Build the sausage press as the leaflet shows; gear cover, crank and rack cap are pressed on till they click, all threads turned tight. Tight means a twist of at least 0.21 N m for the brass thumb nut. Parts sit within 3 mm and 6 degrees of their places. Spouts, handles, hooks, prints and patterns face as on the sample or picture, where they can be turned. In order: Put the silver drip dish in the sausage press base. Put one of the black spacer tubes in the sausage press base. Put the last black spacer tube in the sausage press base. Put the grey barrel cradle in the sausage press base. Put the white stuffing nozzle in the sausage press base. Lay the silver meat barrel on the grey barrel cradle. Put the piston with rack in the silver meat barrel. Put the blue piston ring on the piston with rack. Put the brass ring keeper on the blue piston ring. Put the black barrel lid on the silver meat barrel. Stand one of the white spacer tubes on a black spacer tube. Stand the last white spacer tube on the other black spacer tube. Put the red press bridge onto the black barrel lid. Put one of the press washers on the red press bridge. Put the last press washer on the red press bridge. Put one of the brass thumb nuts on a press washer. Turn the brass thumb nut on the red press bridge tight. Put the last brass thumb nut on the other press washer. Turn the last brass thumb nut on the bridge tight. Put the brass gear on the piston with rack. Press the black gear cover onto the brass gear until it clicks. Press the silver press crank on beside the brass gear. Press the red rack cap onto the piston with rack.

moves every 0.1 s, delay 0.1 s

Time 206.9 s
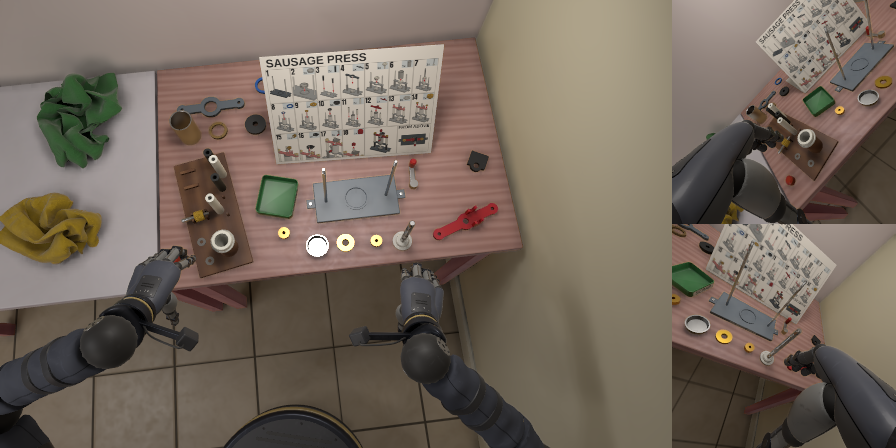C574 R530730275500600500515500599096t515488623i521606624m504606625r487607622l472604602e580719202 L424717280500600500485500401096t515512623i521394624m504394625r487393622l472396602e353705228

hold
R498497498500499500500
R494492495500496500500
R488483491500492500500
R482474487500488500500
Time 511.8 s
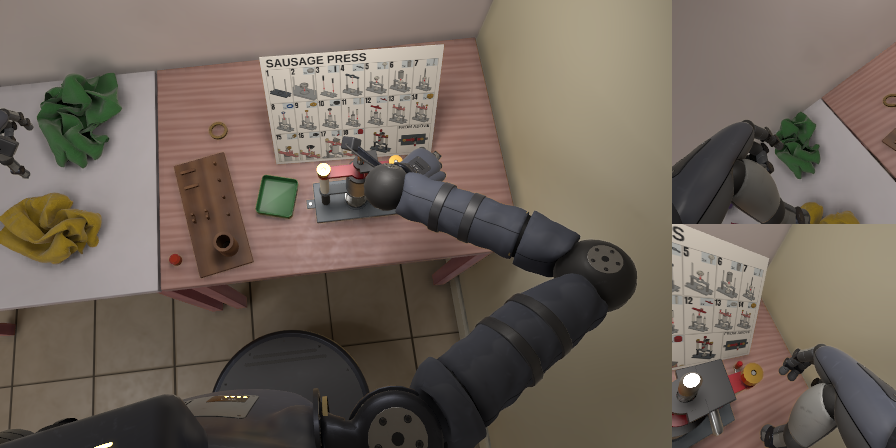C574 R536723337501600502564498576065t515507624i524587625m507587625r490541566l479539559e583650270 L352698343500600500511500401056t515502624i515405625m506457574r490460566l479461560e323640245

R514524512500470500500
R510523512500470500500
R507523511500470500500
R505523510500470500500
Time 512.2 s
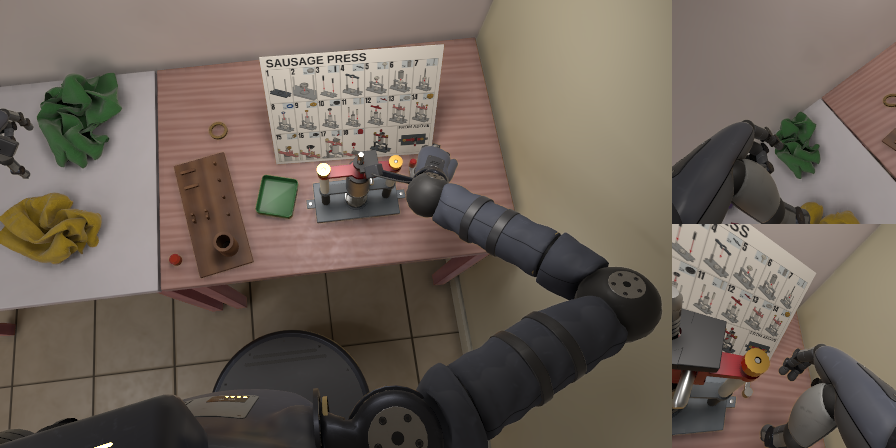C574 R541732341501600502530498595065t515507624i524587625m507587625r490541566l479539559e585649264 L352698342500600500511500401056t515502624i515405625m506457574r490460566l479461560e323640245

R503522510500470501500
R502521509500470501500
R501518508500474500500e494496512
R500515507500477500500e490492519
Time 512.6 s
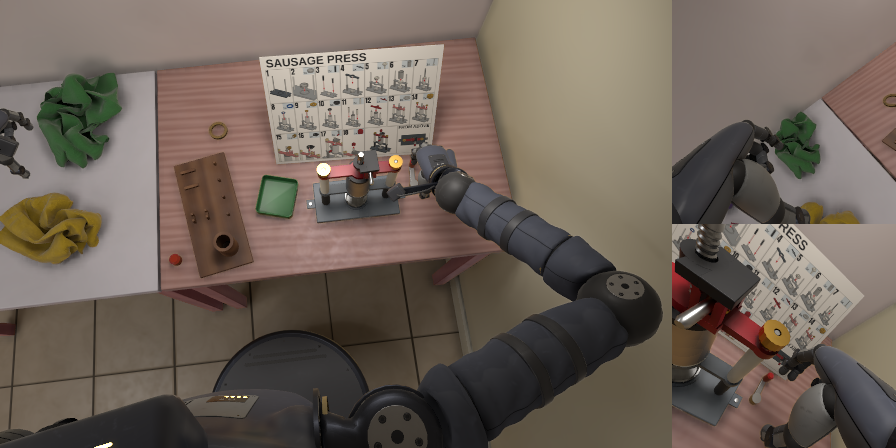C574 R543743345500600501481499598065t515507624i524587625m507587625r490541566l479539559e585650266 L353698342500600500511500401056t515502624i515405625m506457574r490460566l479461560e323640245

R499513505500480500500
R499511504500485500500
R502507504500490500500e489489519
R503505504500492499500e495501507
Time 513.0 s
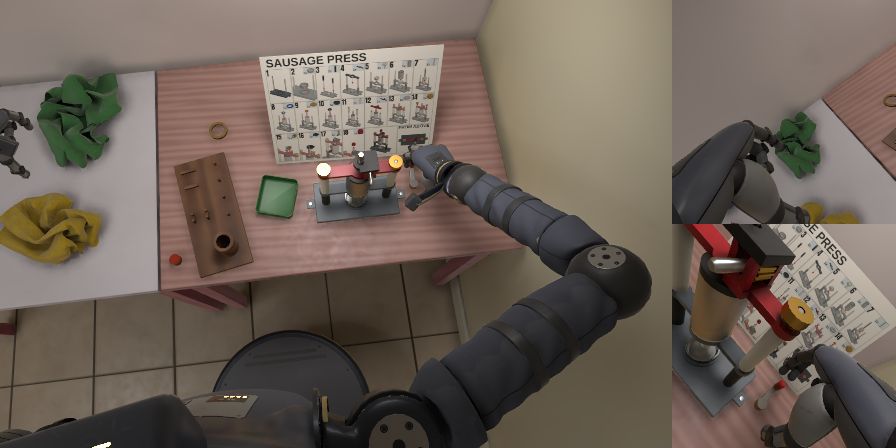C574 R543748346500600501458499591065t515507624i524587625m507587625r490541566l479539559e581646273 L352698343500600500511500401056t515502624i515405625m506457574r490460566l479461560e323639245

R501505503500492500500e501512497
R499506501500491500500e504520492
R500505501500491500500e503519493
R501506501500491500500
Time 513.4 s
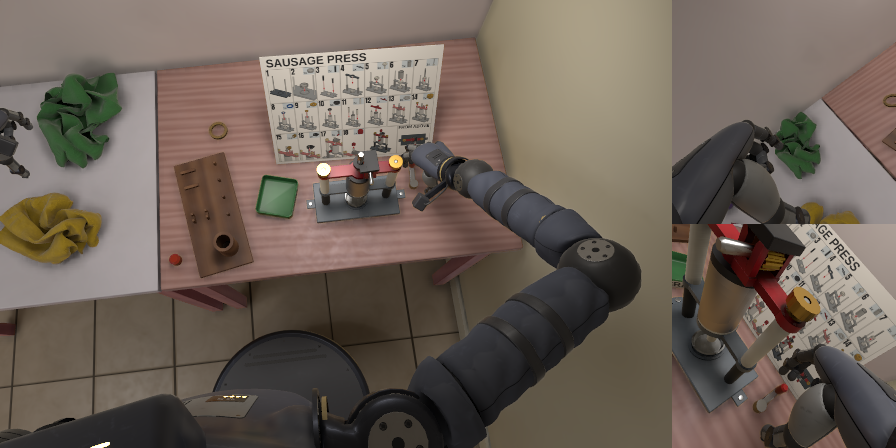C574 R543750348500600501448499585065t515507624i524587625m507587625r490541566l479539559e580649273 L352698343500600500511500401056t515502624i515405625m506457574r490460566l479461560e323639245

R500509505500486500500
R500515506500479500500
R500517507500475500500
R501516507500476500500
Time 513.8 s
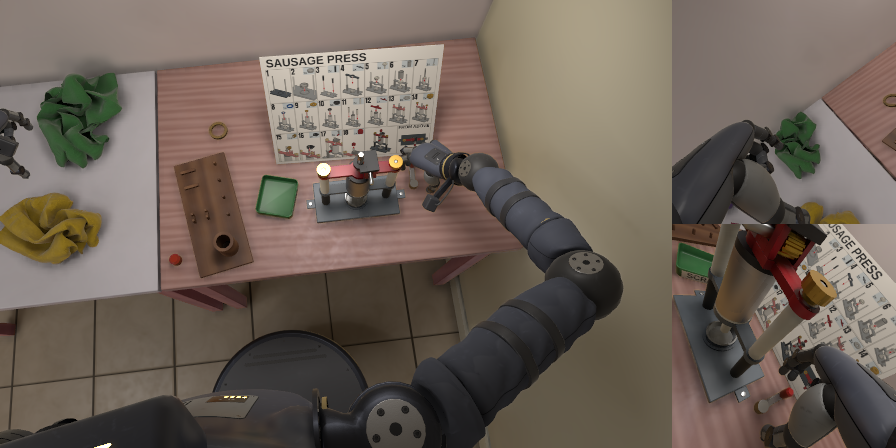C574 R544755350500600500428500569065t515507624i524587625m507587625r490541566l479539559e577663273 L352698342500600500511500401056t515502624i515405625m506457574r490460566l479461560e323640245

R501514506500479500500
R500510504501485500500
R500505502501491500500
hold
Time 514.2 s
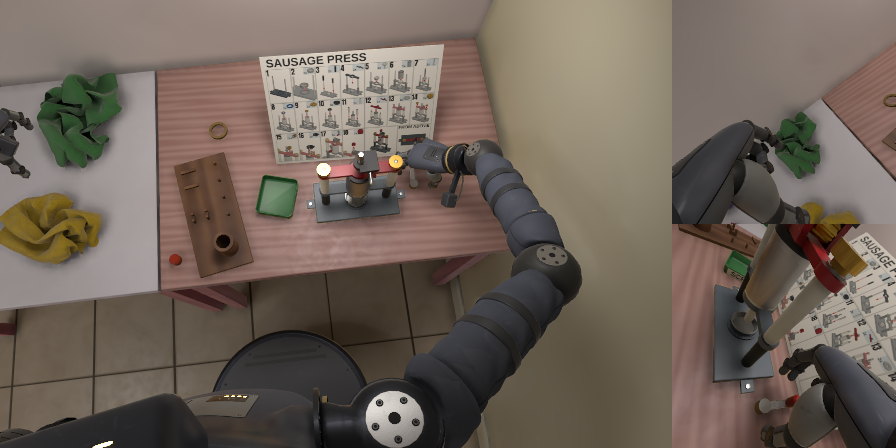C574 R544760352500600500413500549065t515507624i524587625m507587625r490541566l479539559e572669277 L352698343500600500511500401056t515502624i515405625m506457574r490460566l479461560e323640245

hold
R500500500
hold
Rt500509500i500492500m500493500
Rt500513500i500488500m500488500
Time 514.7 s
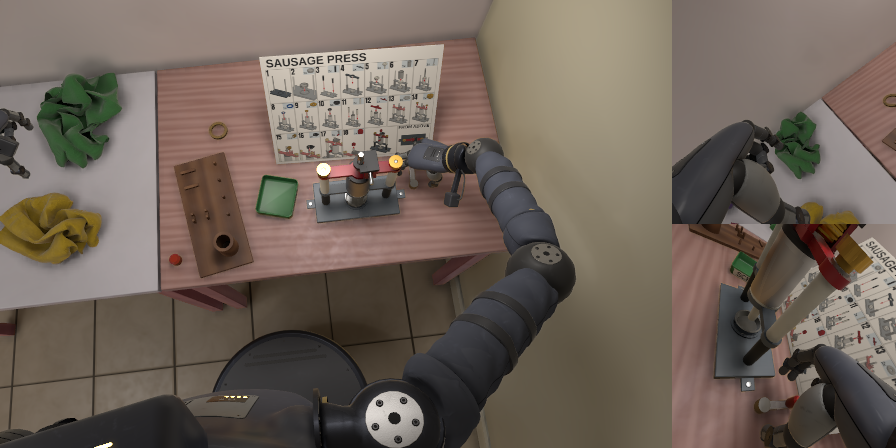C574 R544761352500600501411500546065t515507624i524587625m507587625r490541566l479539559e571670278 L352698343500600500511500401056t515502624i515405625m506457574r490460566l479461560e323640245

Rt499513500i500488500m500488500
Rt500503500i500499500m499499500
Rt501517497i499492499m499493499r500500498l500500499
Rt500502500i500497500m500497500r500499500l500500501
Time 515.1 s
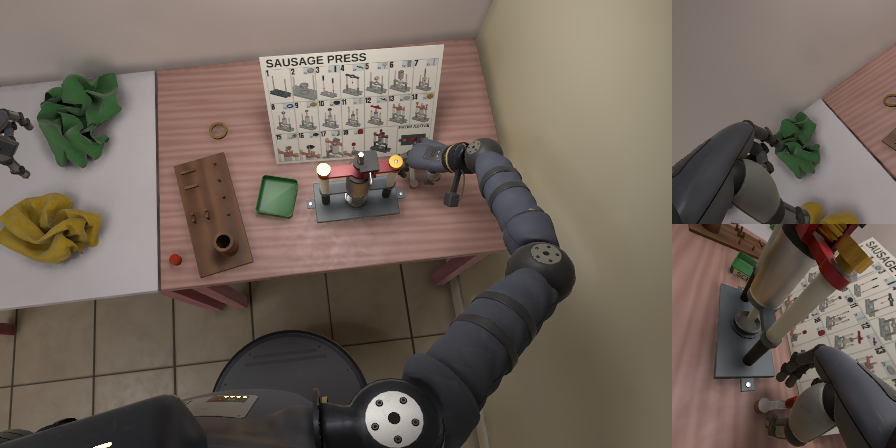C574 R544761352500600501411500546041t515519624i524575625m507575625r490541566l479539559e571670278 L352698343500600500511500401056t515502624i515405625m506457574r490460566l479461560e323640245

Rm500496501
Rt501511498i500493499m500494499r500500499l500500499
Rt500498501i500501501m500500501r500500501l500500499
Ri500502501l501500500
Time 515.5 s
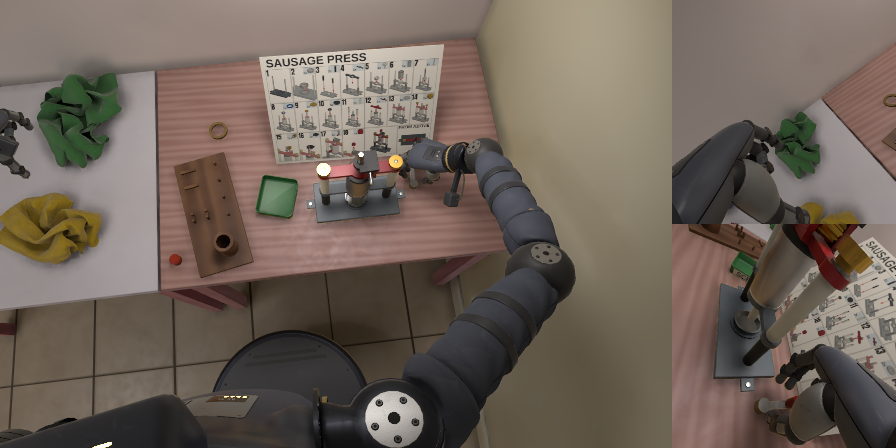C574 R544761352500600501411500546031t515525624i524570625m506571625r490540565l479539560e571670278 L352698343500600500511500401056t515502624i515405625m506457574r490460566l479461560e323640245

Ri500504501l500500501
hold
hold
R500507500
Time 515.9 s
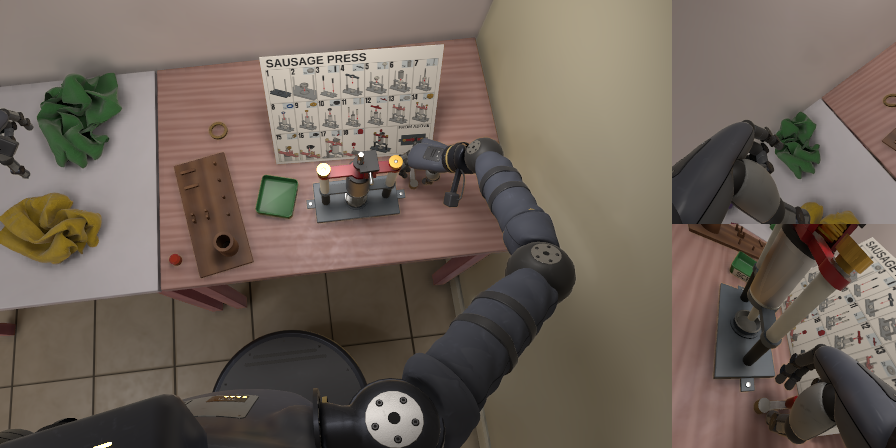C574 R544761352500600501411500546035t515522625i524572626m506572626r490540566l478539560e571670278 L352698343500600500511500401056t515502624i515405625m506457574r490460566l479461560e323640245

R501514500
R501520500
R501521500
R499519500
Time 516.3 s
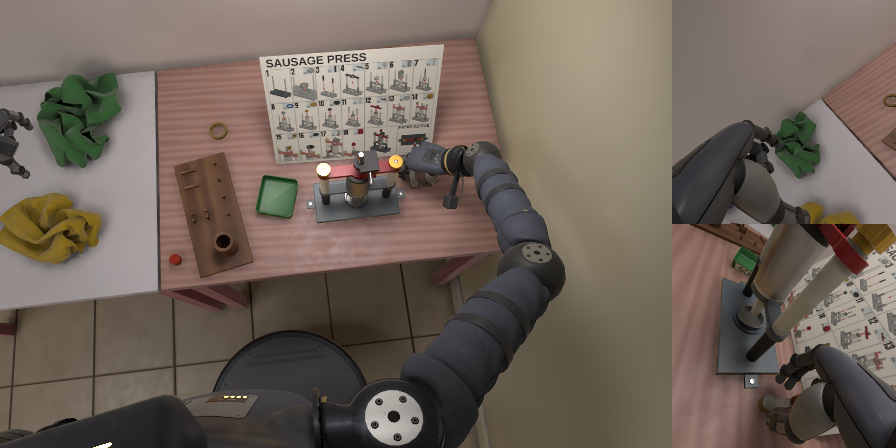C574 R544767352500600500411499546035t515522625i524572626m506572626r490540566l478539560e567675279 L352698343500600500511500401056t515502624i515405625m506457574r490460566l479461560e323640245

R500513500
R500506500
hold
hold
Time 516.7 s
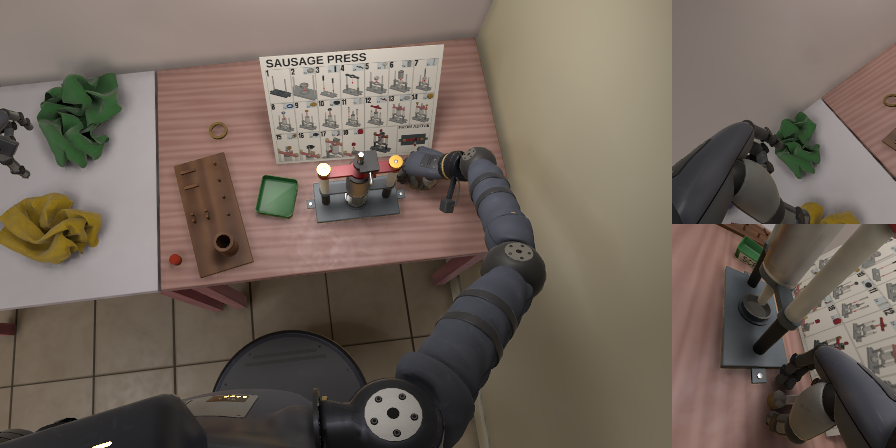C574 R544772352500600500411499546035t515522625i524572626m506572626r490540566l478539560e564678280 L352698343500600500511500401056t515502624i515405625m506457574r490460566l479461560e323640245

hold
Rt500507500i500493500m500494500
hold
Rt500507500i500493500m500494500
Rt500506500i500493500m500494500
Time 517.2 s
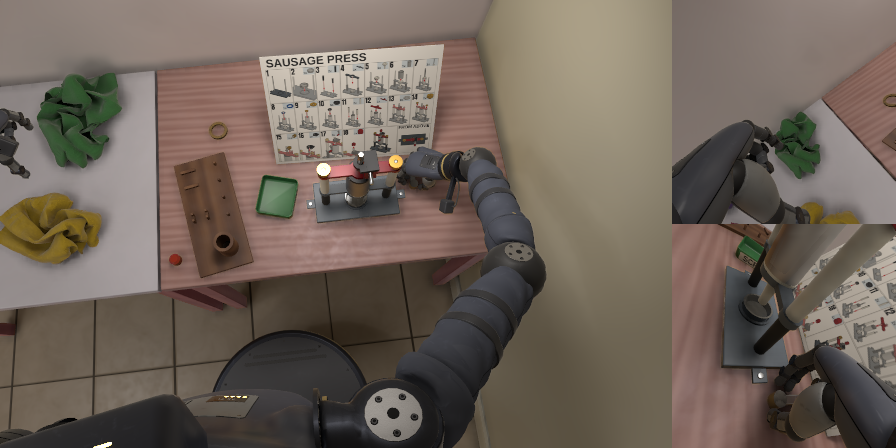C574 R544772352500600501411500546026t515527625i524567626m506568626r490540566l478539560e564678280 L352698343500600500511500401056t515502624i515405625m506457574r490460566l479461560e323640245

Ri500493500m500494500
Rt500505499i500493499m500494499
Rt500502499i500496499m500498499
Rt501510497i499495498m500496498r500500499l501500499
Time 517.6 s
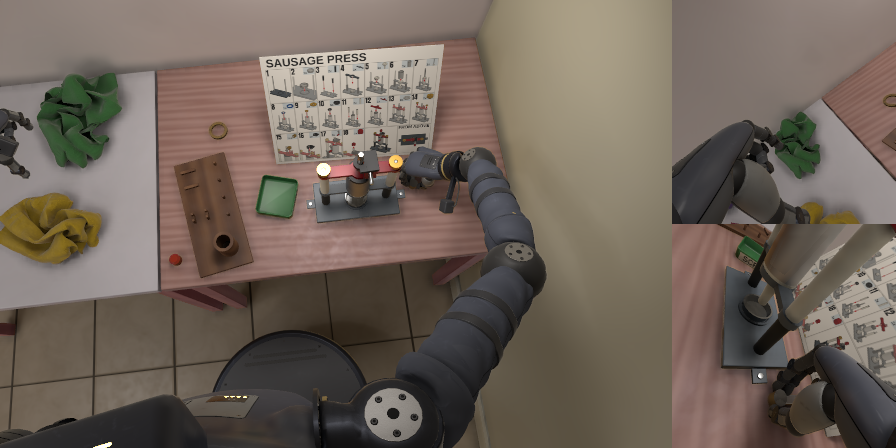C574 R544771352500600501411500546016t515530625i524560626m506562626r490540566l478539560e564678280 L352698343500600500511500401056t515502624i515405625m506457574r490460566l479461560e323640245

Rt502517495i498493497m500493497r500500497l501500497
Rt502522492i498490496m499491496
Rt502520493m499491496r500500497l501500497
Rr500500497l501500497
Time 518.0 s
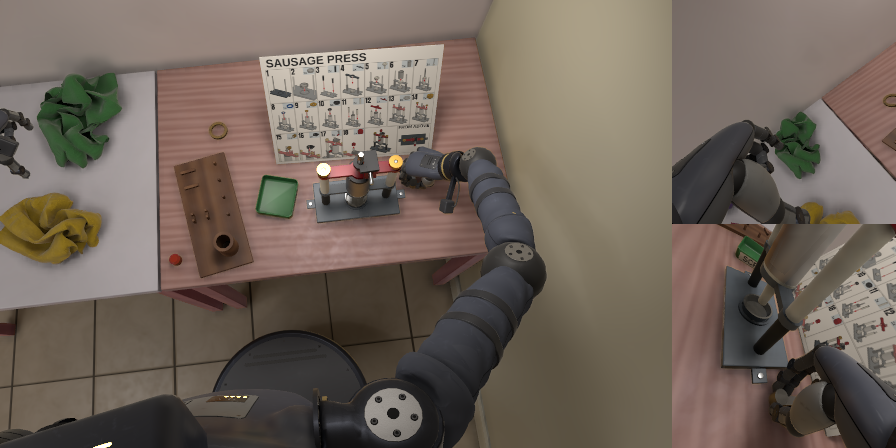C574 R544771352500600501411500546012t515533624i524559625m506561625r490540564l479539557e564678280 L352698343500600500511500401056t515502624i515405625m506457574r490460566l479461560e323640245

Ri498489496m500490496r500500497
Rr500500497l500500498
Rr500500497l500500498
R500497499
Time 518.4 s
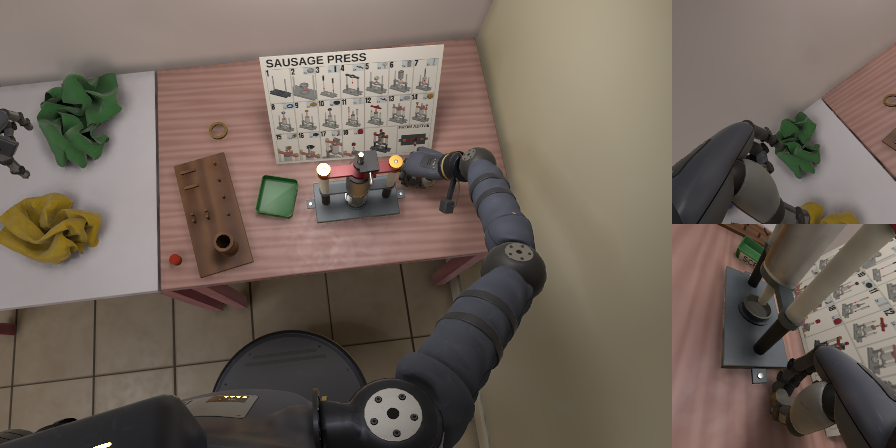C574 R544771352500600501411500546011t516534624i524559625m506561625r491540560l479539554e564678280 L352698343500600500511500401056t515502624i515405625m506457574r490460566l479461560e323640245

R501491498499500500500r500501498l500501498
R502484491
R503479481e528476484
R505475471t501515495i498491497m499492496r499501499l500501499e534470476
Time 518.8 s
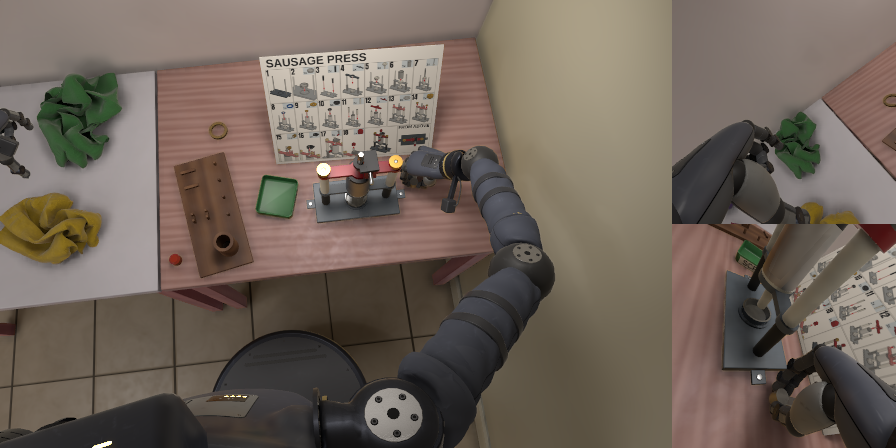C574 R545768351500600500411500546011t516534624i524559625m506561625r491540558l479540552e568675278 L352698343500600500511500401056t515502624i515405625m506457574r490460566l479461560e323640245

R505471463500499500500t501513496i498492497m499493497
R499470460t501515496i498491497m500492497r499501499l500501499
R489472461t501517494i498490496m500491496r500501499
R477476464t501518494
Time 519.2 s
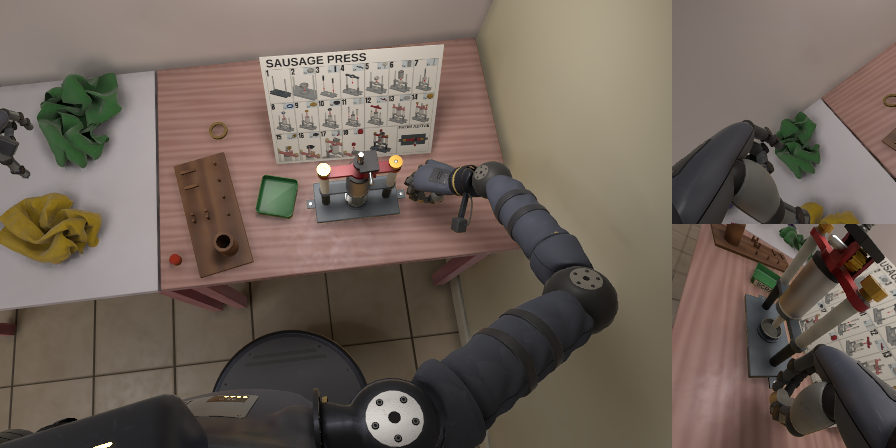C574 R546757336501600500411500546011t515534624i524559625m506561625r490541557l478541551e582662266 L353698342500600500511500401056t515502624i515405625m506457574r490460566l479461560e323640245

R466482468r500502499
R459486473
R456489476
R456490477e499493505
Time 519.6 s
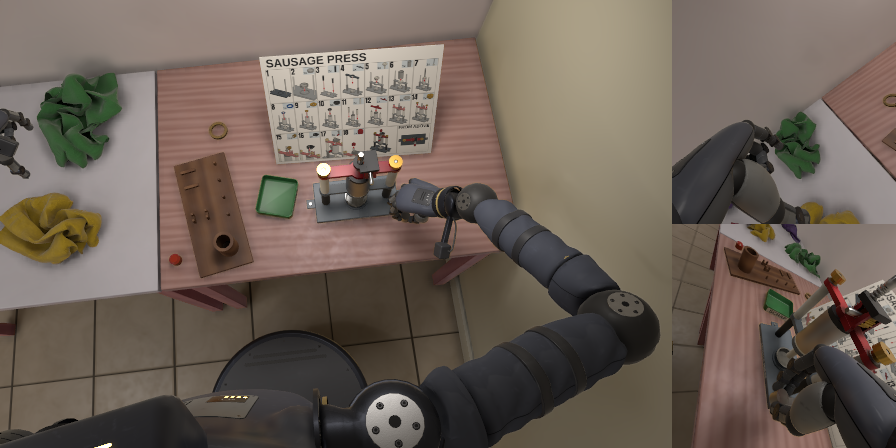C574 R533748323501600500411500545011t515534624i524559625m506561625r490543556l478541551e588655258 L352698342500600500511500401056t515502624i515405625m506457574r490460566l479461560e323640245

R457491477
R461492480500499501500
R468494483
R476495487
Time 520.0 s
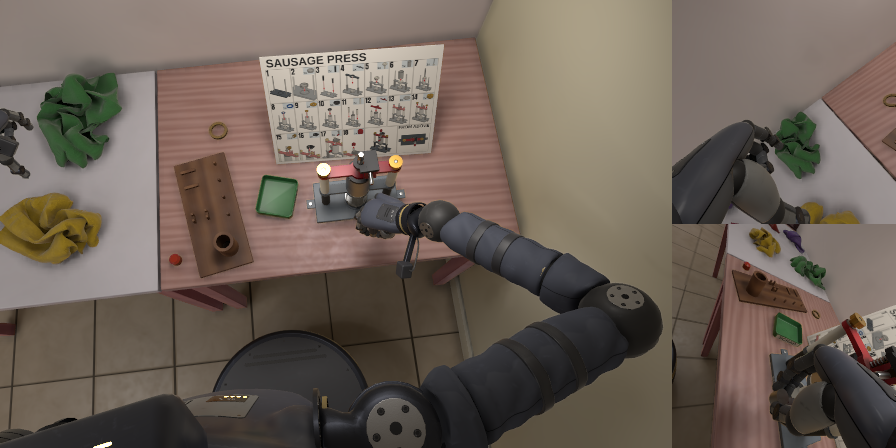C574 R513744313500600500410500544011t515534624i524559625m506561625r490543556l478541551e586653261 L352698343500600500511500401056t515502624i515405625m506457574r490460566l479461560e323640245

R484496491
R491498495
R496499498
hold
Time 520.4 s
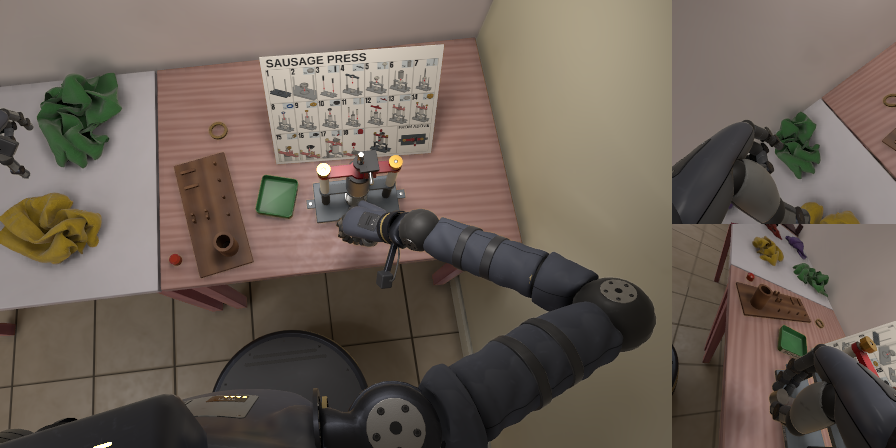C574 R507743310500600500410500544011t515534624i524559625m506561625r490543556l478541551e586654262 L352698343500600500511500401056t515502624i515405625m506457574r490460566l479461560e323640245

hold
hold
Re500504498
R500500500e501509494
Re502512491
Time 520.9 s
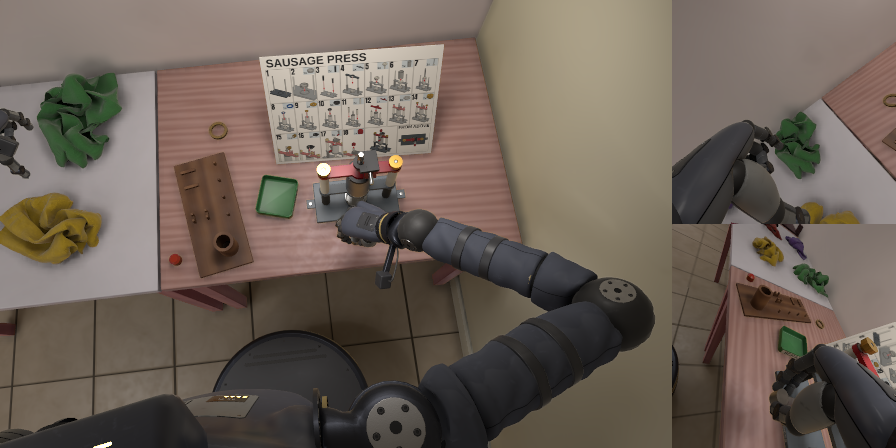C574 R507743310500600500410499544011t515534624i524559625m506561625r490543556l478541551e586656261 L352698343500600500511500401056t515502624i515405625m506457574r490460566l479461560e323640245

Re501513491
R500500500500500499500e501513491
Re501513491
R500500500e501512491
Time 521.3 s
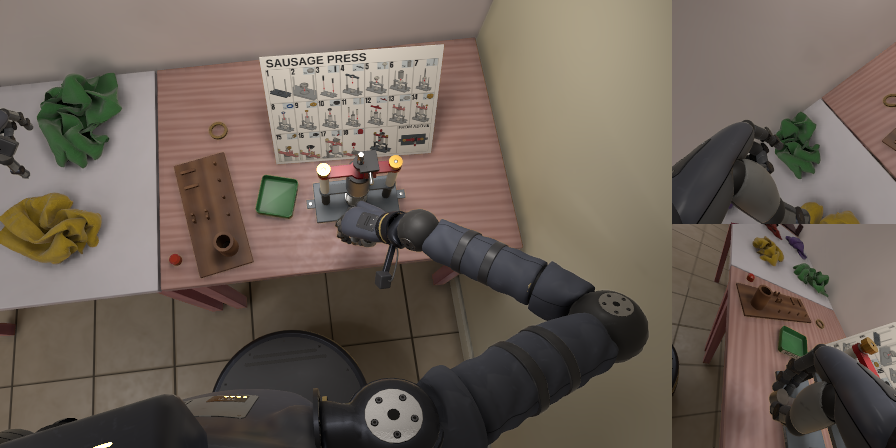C574 R507743310500600500410500545011t515534624i524559625m506561625r490543556l478541551e586660258 L352698343500600500511500401056t515502624i515405625m506457574r490460566l479461560e323639245

Re500513491
Re500513490
Re499515490
Re499515490
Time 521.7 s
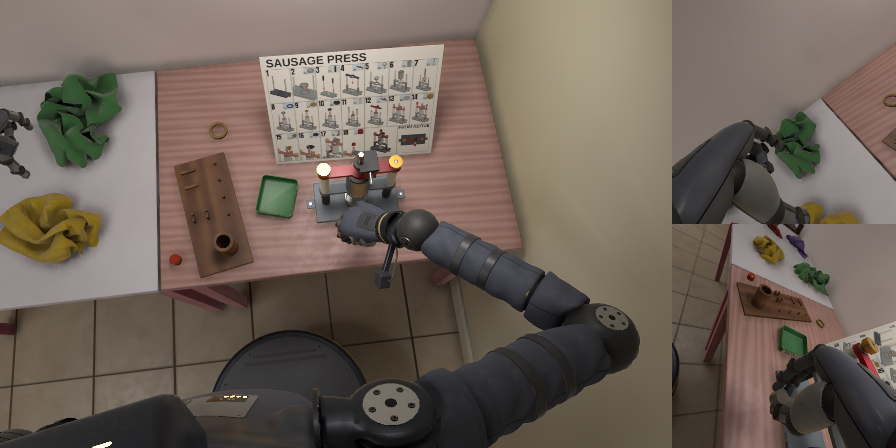C574 R507743310500600500410500544011t515534624i524559625m506561625r490543556l478541551e586667253 L352698343500600500511500401056t515502624i515405625m506457574r490460566l479461560e323640245

Re498516489
Re497517488
Re496519488
Re495521487
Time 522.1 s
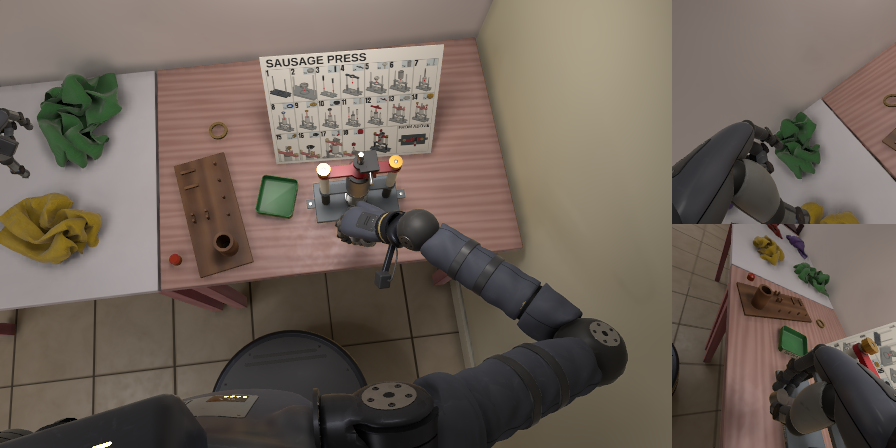C574 R507743310500600500410500545011t515534624i524559625m506561625r490543556l478541551e585675249 L352698343500600500511500401056t515502624i515405625m506457574r490460566l479461560e323640245

Re493523486
R499499500e491525485
Re488527484
Re485528484
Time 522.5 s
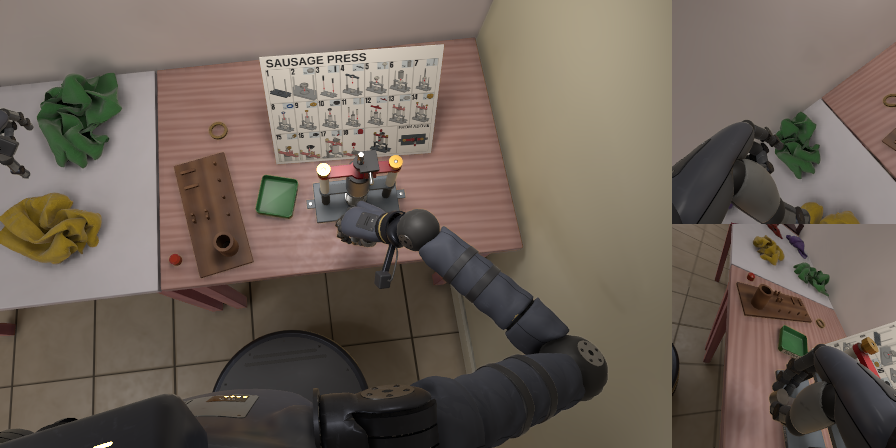C574 R507743310500600500410500545011t515534624i524559625m506561625r490543556l478541551e582682244 L352698343500600500511500401056t515502624i515405625m506457574r490460566l479461560e323640245

Re482530483
Re479532483
Re476532484
Re472532485
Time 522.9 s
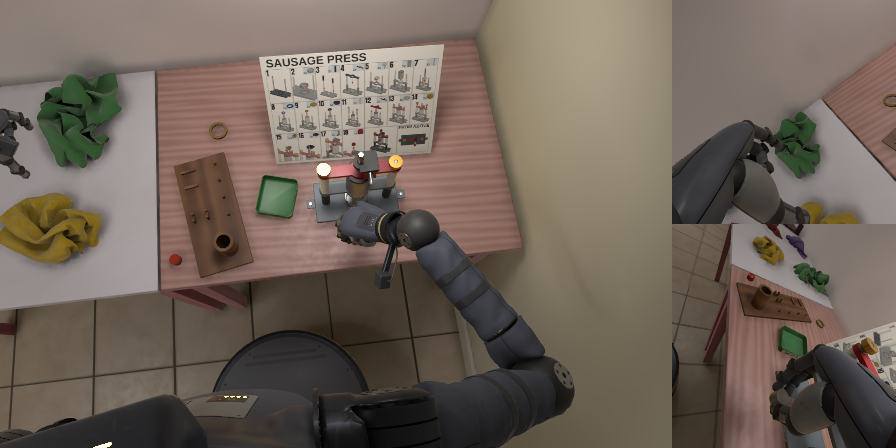C574 R507743310500600500411500545011t515534624i524559625m506561625r490543556l478541551e575695237 L352698342500600500511500401056t515502624i515405625m506457574r490460566l479461560e323640245

R500499501e468531487
Re465530488
Re464527490
R500500500500503503500
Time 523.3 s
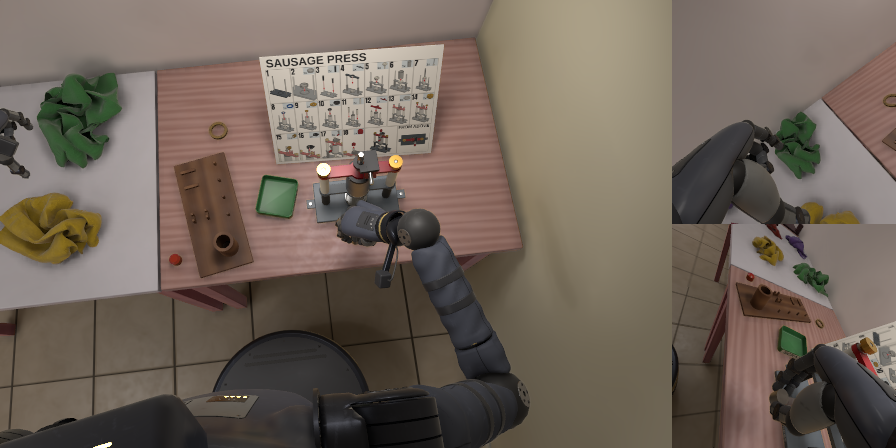C574 R507743310500600500411500545011t515534624i524559625m506561625r490543556l478541551e562708231 L352698343500600500511500401056t515502624i515405625m506457574r490460566l479461560e323640245

R501498501500506506500
R504497501499511511500
R505496502498516516500
R505496502498519519500
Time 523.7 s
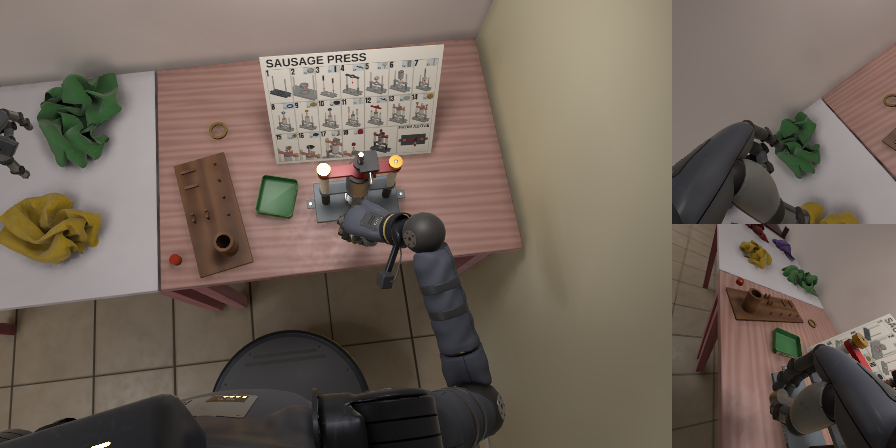C574 R508742310488599500417490555011t515534624i524559625m506561625r490543556l478541551e554713224 L352698343500600500511500401056t515502624i515405625m506457574r490460566l479461560e323640245

R504496502498520520500
R504496502498521521500
R505497502498521521500
R505497501498521520500
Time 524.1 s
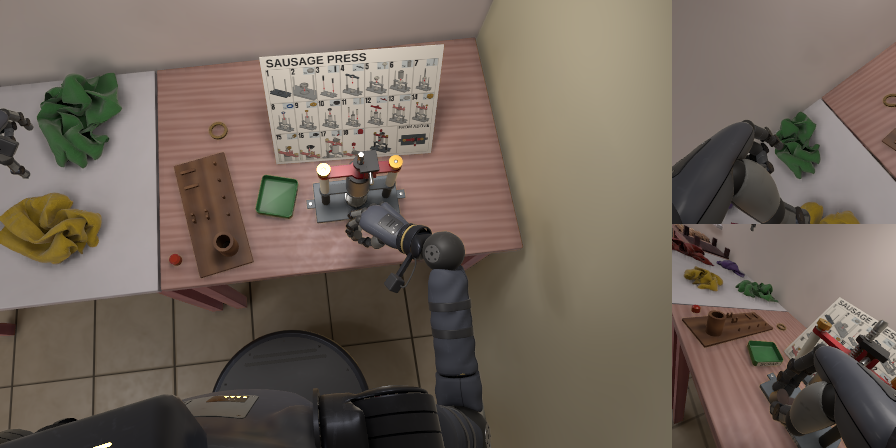C574 R508740311463593504439472575011t515534624i524559625m506561625r490543556l478541551e548716216 L352698343500600500511500401056t515502624i515405625m506457574r490460566l479461560e323640245

R505497501498521520500
R504497501498521520500e474504477
R504497500498520520500e482500477
R503497500498520521500e491495476
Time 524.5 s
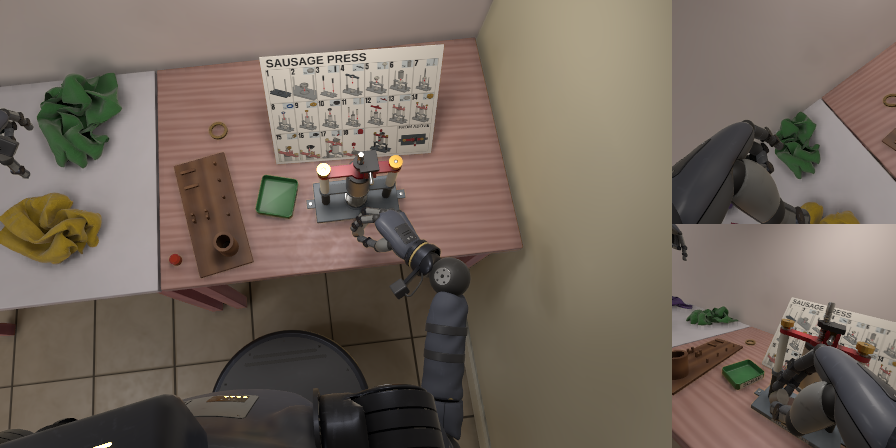C574 R510739312440578517476462589011t515534624i524559625m506561625r490543556l478541551e537718206 L352698343500600500511500401056t515502624i515405625m506457574r490460566l479461560e323640245

R504498500498521521500e499492476
R503498500498521520500e502491477
R503498500498521520500e501491479
R502497500498521521500e494493482
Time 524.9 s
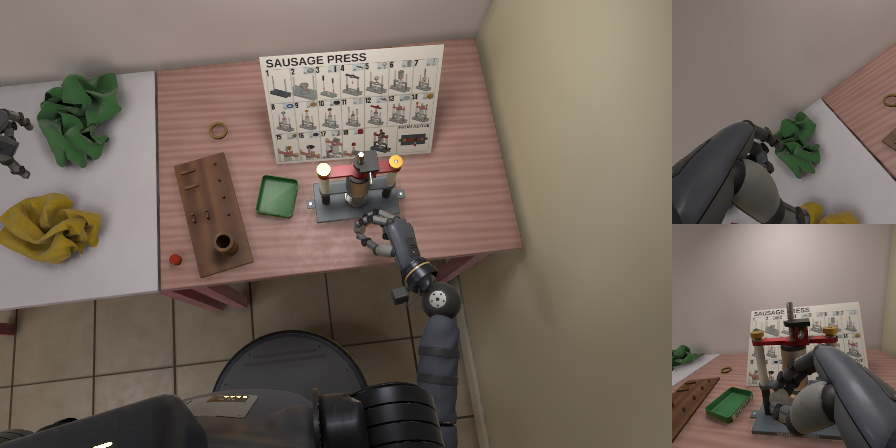C574 R511737313426555539520464591011t515534624i524559625m506561625r490543556l478541551e535714193 L353698343500600500511500401056t515502624i515405625m506457574r490460566l479461560e323640245

R502498500498521521500
R501497501498521520500
R500497501498521520500
R500497500498520520500
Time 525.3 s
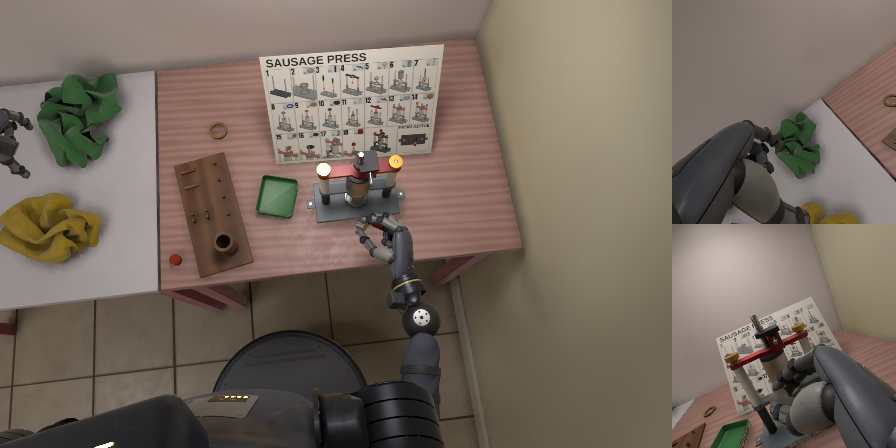C574 R512735314428534561557478579011t515534624i524559625m506561625r490543556l478541551e522714187 L352698343500600500511500401056t515502624i515405625m506457574r490460566l479461560e323640245

R501498500498520521500
R501497501498521521500
R500496501498521521500
R500496502498521520500
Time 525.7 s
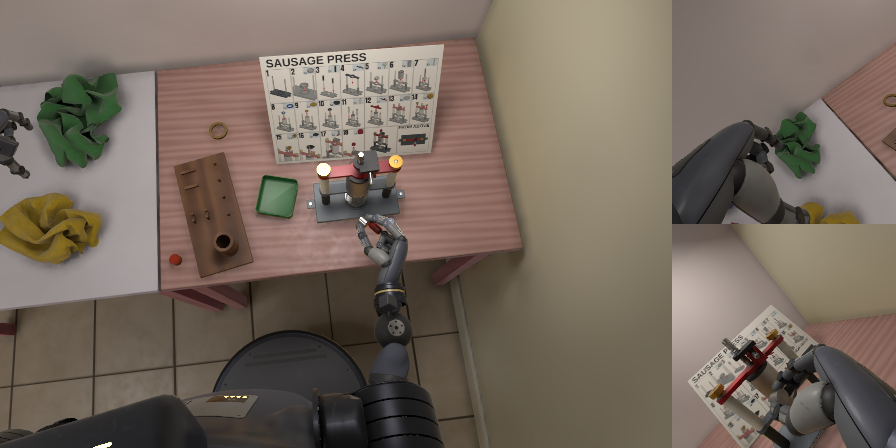C574 R512733315442515580581501558011t515534624i524559625m506561625r490543556l478541551e509713185 L352698343500600500511500401056t515502624i515405625m506457574r490460566l479461560e323640245

R500496502498520520500t501515495i499492498e515500500
R501495503498520520500e512503506
R501491507498521521500t500513496i499493498m500492497e507507513
R502486512498519519500t500512496m500493496e506511521
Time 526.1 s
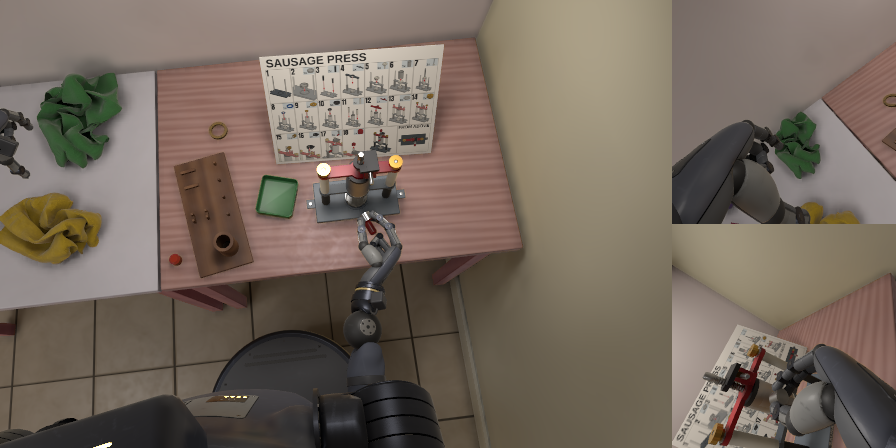C574 R513731316463504593590525535011t515534624i524559626m506561625r490543556l478541551e513713185 L353698342500600500511500401056t515502624i515405625m506457574r490460566l479461560e323640245

R503482517498516515500t500514495i498492497m500492496e505513527
R503485516498511511500e503512526
R502489512499507507500t501513496i498493498e501508519
R501494505500504504500t501512496i498494498m499493497e500504511
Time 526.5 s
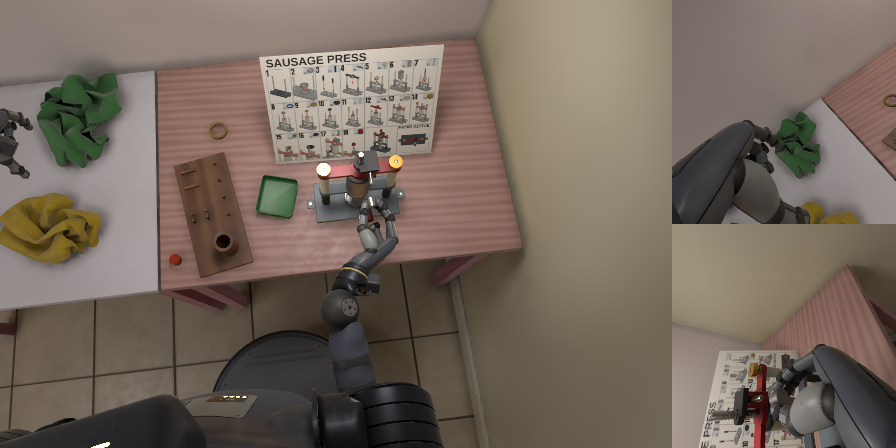C574 R515724323486500599587548512011t515533624i524558625m507561625r490543556l478541551e515719197 L352698343500600500511500401056t515502624i515405625m506457574r490460566l479461560e323640245

R501496501
R501499500
hold
hold
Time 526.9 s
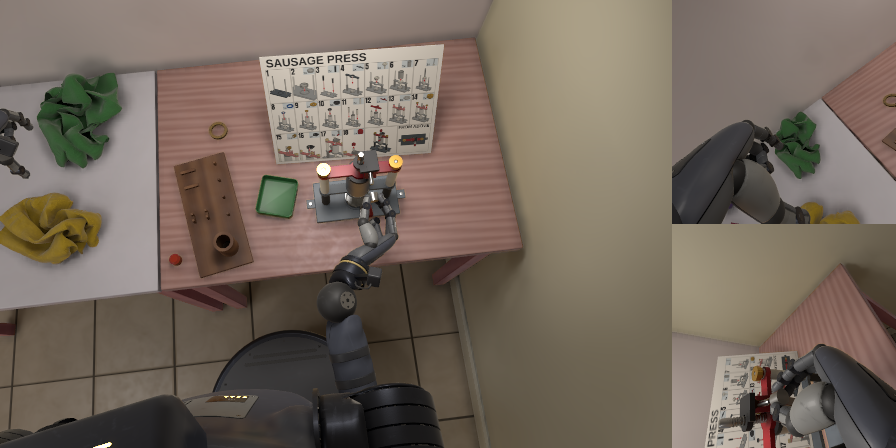C574 R516723324489500599586550510011t515533624i523559626m506561625r490543556l478541551e515719198 L352698342500600500511500401056t515502624i515405625m506457574r490460566l479461560e323640245

hold
R500499501499501496500t502515495i499491496m500492496e506502506
R499498503497502492500t503523491i498487495m500488494e512504512
R499498505497503489500t503524491m500487494e514504517
R499499506497503489500e513504518
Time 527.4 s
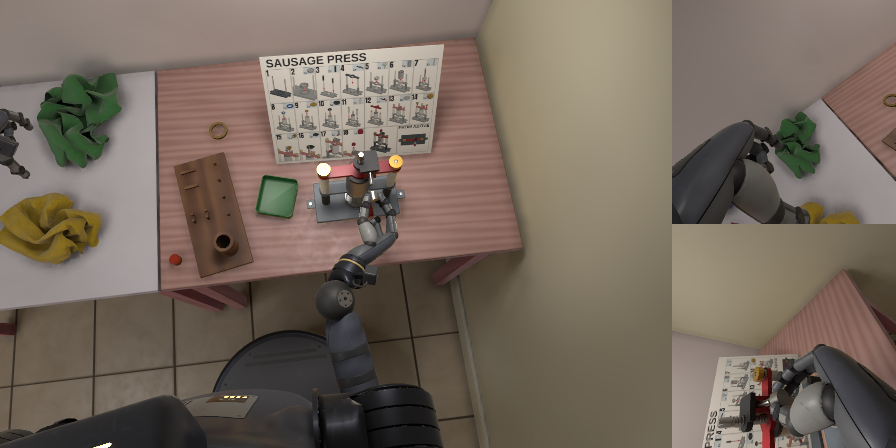C574 R516722324490502599589545508011t515534624i524558625m506561625r490543556l478541551e518720200 L352698342500600500511500401056t515502624i515405625m506457574r490460566l479461560e323640245

R499499507498502493500e511504517
R499499508499501497500e509503515
R499500508e508502513
R499500507e508501512
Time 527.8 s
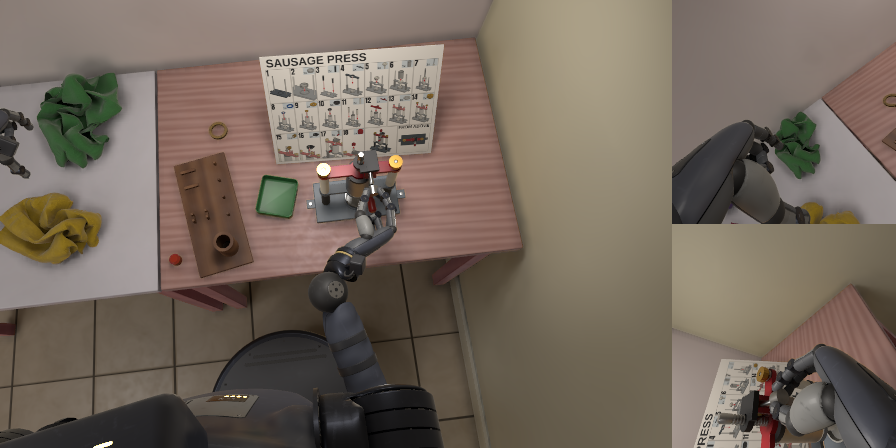C574 R515722327494506600594535503010t515534624i524558625m506561625r490543556l478541551e523722207 L352698343500600500511500401056t515502624i515405625m506457574r490460566l479461560e323640245

R499500507e508501511
R499500508e508501512
R499500509e507501513
R499499509e507501514
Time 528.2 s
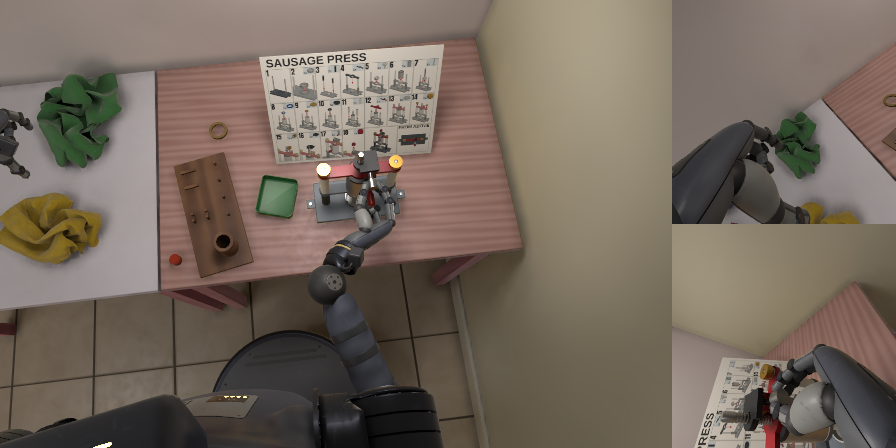C574 R515722331494506600594535503010t515534624i524558625m506561625r490543556l478541551e527722213 L352698343500600500511500401056t515502624i515405625m506457574r490460566l479461560e323640245

R498499509e507501514
R498499512t503527488i497485494m499486494e507501516
R498499514t503531486i497484493m499484493e507500516
R497500516t504534483i496483492m499483492e505500516 L499502503
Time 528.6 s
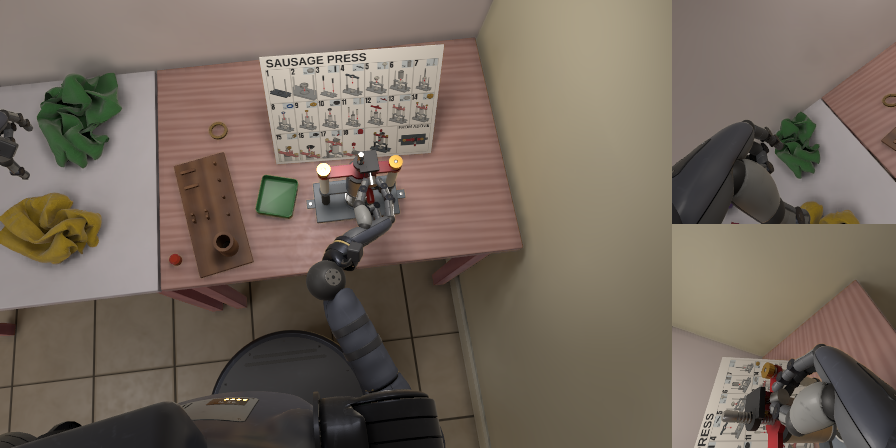C574 R515722332495507600594535503010t515534624i524558625m506561624r490543556l478541551e529722216 L353698342500600500511500401056t515502624i515405625m506457574r490460566l479461560e323640245

R497499516e502501513
hold
L499503504
hold
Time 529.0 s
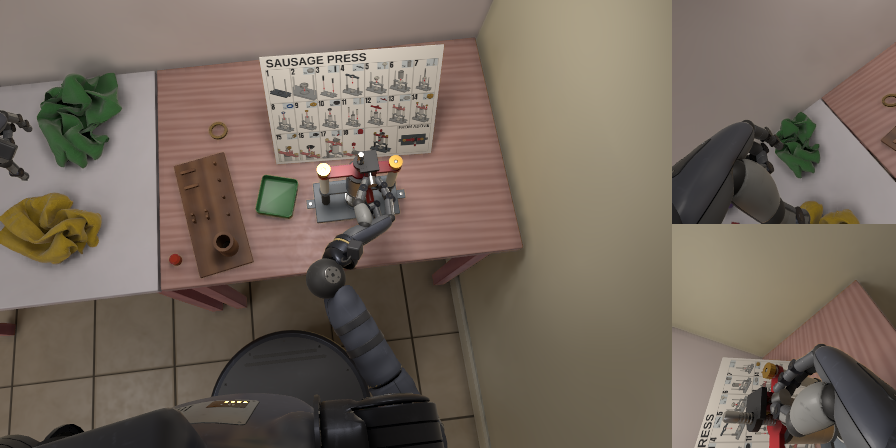C574 R515722333495507600594535502010t515534624i522557625m505561624r490543556l478541551e531722219 L353697341500600500511500401056t515502624i515405625m506457574r490460566l479461560e323640245

R497501513t504527489i499487495m500487495
R497501510t501509498i500495499m500495499
R498501506t500499500i500501500m500501500
R498501502t500499500
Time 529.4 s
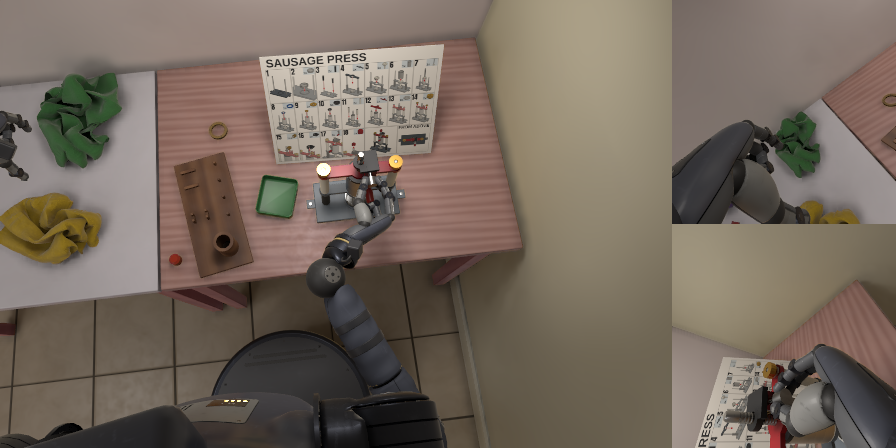C574 R515722333495507600594535503011t515533624i522558625m505561624r490543556l478541551e531722218 L352698341500600500511500401056t515502624i515405625m506457574r490460566l479461560e323640244

R499501499 L500501504
R500501496
R500500496
R500500496m500498499
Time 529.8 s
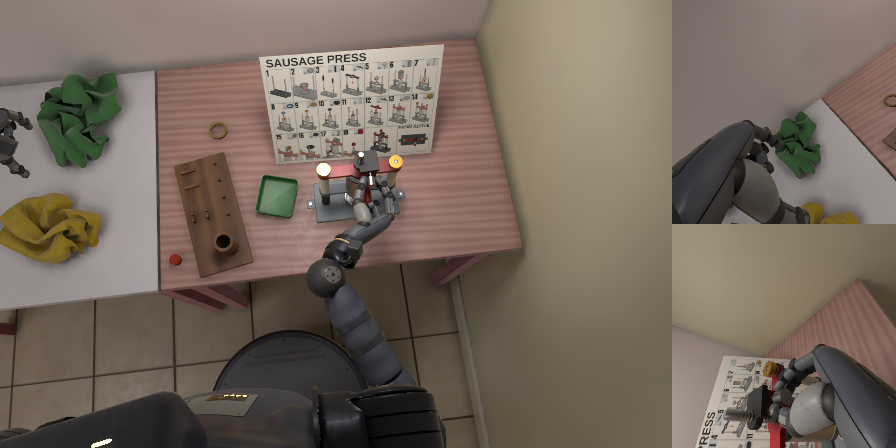C574 R515722333494506600594535503015t515532624i522560625m505563624r490543556l478541551e532722217 L352698343500600500511500401056t515502624i515405625m506457574r490460566l479461560e323640245

Ri499498499
Rt500502499m500498499
R500500499i499497499
Rt501504499i502499500m501501501r500497510l501498508
